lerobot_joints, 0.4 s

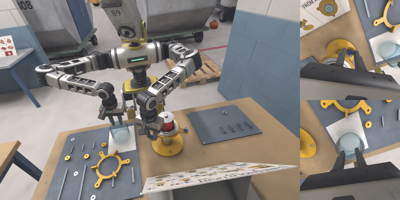R joints 107 46 -111 119 -84 77 -100, 376 -168 119, 0 0 -100, -17 -98 0, 31. L joints 101 5 -107 65 -73 81 19, 514 -3 135, 0 0 -100, -62 -78 0, 27. Torso joints 369. Base. Camera 928 -24 676, -78 6 -63, 16 98 -10
{"right_j1.pos": 106.8, "right_j2.pos": 46.5, "right_j3.pos": -111.1, "right_j4.pos": 119.3, "right_j5.pos": -84.1, "right_j6.pos": 76.8, "right_j7.pos": -100.0, "right_grip.pos": 28, "left_j1.pos": 100.8, "left_j2.pos": 4.5, "left_j3.pos": -106.8, "left_j4.pos": 64.9, "left_j5.pos": -73.5, "left_j6.pos": 80.6, "left_j7.pos": 18.9, "left_grip.pos": 24, "t1.pos": 369.0, "forward.pos": 0.0, "left.pos": 0.0, "turn_left.pos": 0.0}

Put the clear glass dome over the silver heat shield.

{"right_j1.pos": 107.0, "right_j2.pos": 46.5, "right_j3.pos": -110.9, "right_j4.pos": 119.3, "right_j5.pos": -83.8, "right_j6.pos": 77.0, "right_j7.pos": -100.0, "right_grip.pos": 0, "left_j1.pos": 106.8, "left_j2.pos": 9.0, "left_j3.pos": -103.8, "left_j4.pos": 68.1, "left_j5.pos": -70.6, "left_j6.pos": 86.3, "left_j7.pos": 18.0, "left_grip.pos": 24, "t1.pos": 369.0, "forward.pos": 0.1, "left.pos": -0.1, "turn_left.pos": 0.0}
